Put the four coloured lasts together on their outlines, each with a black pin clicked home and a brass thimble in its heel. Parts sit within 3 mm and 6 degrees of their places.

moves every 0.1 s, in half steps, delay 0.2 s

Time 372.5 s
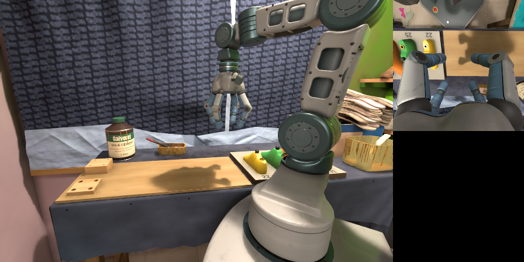C515 R525533400501600499418501558080t500451657i549500657m500549657r451500657e575465349

hold
hold
hold
hold
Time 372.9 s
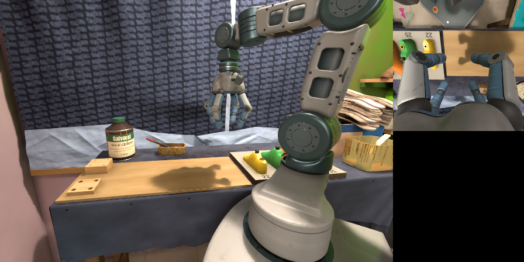C515 R525533400501600499418501558080t500451657i549500657m500549657r451500657e575465349

done
